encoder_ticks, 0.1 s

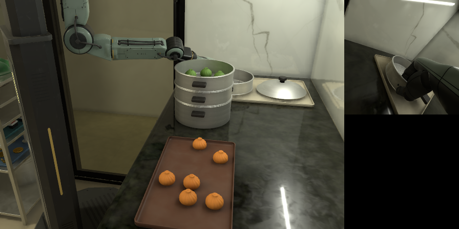R joints 23 -9 97 29 -39 -37, 556 -102 853, 30 0 -95, 95 -1 30, 0, tips 20 47 148, 27 66 150, 5 64 149, -16 66 146. Torso joints 779. Base. Camera -247 -1131 1336, 46 77 -44, 86 -52 0
2305,1946,3148,2381,1604,1629,0,20,47,148,27,66,150,5,64,149,-16,66,146,779,0,0,2048

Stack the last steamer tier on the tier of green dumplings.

2305,1943,3167,2372,1591,1642,0,23,73,137,27,49,143,5,58,146,-15,61,144,779,0,0,2048
